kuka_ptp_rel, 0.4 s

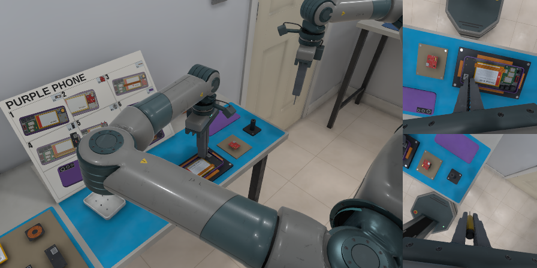R joints 123 57 -102 124 -67 93 -136, 463 -287 999, 0 0 -100, 37 -93 0, 14. L joints 98 24 -93 106 -83 89 100, 558 58 880, 0 0 -100, -33 95 0, 3. Torso joints 578. Base. Camera 83 537 1545, 53 -53 -66, -70 -71 0

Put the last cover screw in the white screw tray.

R: GRIP(0.1)
L: PTP_REL {A1 0.15, A2 -0.06, A3 0.15, A4 0.03, A5 0.19, A6 0.16, A7 0.11}
L: GRIP(4.4)
